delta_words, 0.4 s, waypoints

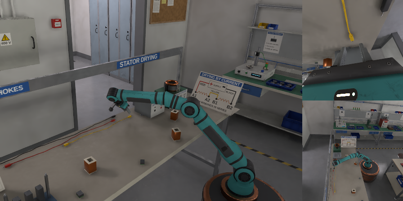R -139 882 1771, 40 79 47, -76 0 65, 41. Base. Camera 949, 2 40 91, 100 -6 0

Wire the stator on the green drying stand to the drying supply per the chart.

R right 12 down 49 away 15 tipaway 0 B500500500
